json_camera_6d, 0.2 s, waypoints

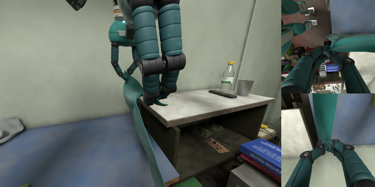R -50 -63 333, -6 90 43, -94 9 -32, 0, tips 0 -4 145, 12 2 147, -12 4 148. L 20 -3 139, 16 94 31, -18 -28 94, 0, tips 0 0 144, 12 -3 147, -12 2 145. Base. Head -20 14. Camera 1096, 0 -97 -25
{"right": {"position": [-0.050, -0.063, 0.333], "rotation": [0.332, 0.423, -0.843, -0.941, 0.094, -0.324], "gripper": 0.000, "thumb": [0.000, -0.004, 0.145], "index": [0.012, 0.002, 0.147], "middle": [-0.012, 0.004, 0.148]}, "left": {"position": [0.020, -0.003, 0.139], "rotation": [-0.970, 0.208, -0.123, -0.181, -0.284, 0.942], "gripper": 0.000, "thumb": [0.000, 0.000, 0.144], "index": [0.012, -0.003, 0.147], "middle": [-0.012, 0.002, 0.145]}, "base": [0.000, 0.000, 0.000], "head": [-0.349, 0.251]}

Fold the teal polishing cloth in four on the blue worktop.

{"right": {"position": [-0.094, -0.029, 0.326], "rotation": [0.332, 0.425, -0.842, -0.941, 0.092, -0.325], "gripper": 0.000, "thumb": [0.000, 0.016, 0.133], "index": [0.012, -0.014, 0.137], "middle": [-0.012, -0.016, 0.137]}, "left": {"position": [-0.025, 0.029, 0.131], "rotation": [-0.970, 0.207, -0.124, -0.181, -0.282, 0.942], "gripper": 0.000, "thumb": [0.000, -0.018, 0.133], "index": [0.012, 0.015, 0.137], "middle": [-0.012, 0.014, 0.138]}, "base": [0.000, 0.000, 0.000], "head": [-0.348, 0.250]}
